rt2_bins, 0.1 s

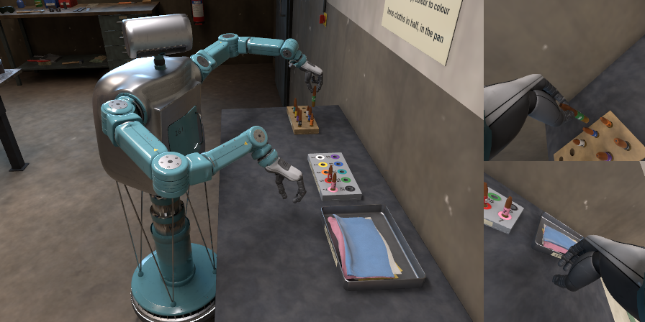R 570 -115 122, 7 0 -100, 100 0 7, 20, tips 15 29 124, 21 64 125, 4 64 125. L 462 603 198, 7 4 -100, -91 -41 -8, 1, tips 16 -36 124, 16 -60 125, 7 -45 63. Base. Camera 825 -1049 846, -35 78 -52, 92 39 -3

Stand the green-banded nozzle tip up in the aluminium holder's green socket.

0 128 128 128 128 128 128 201 128 128 128 128 128 128 128 128 128 136 113 128 127 127 127 255 128 128 128 128 128 128 128 128 128 128 128 128
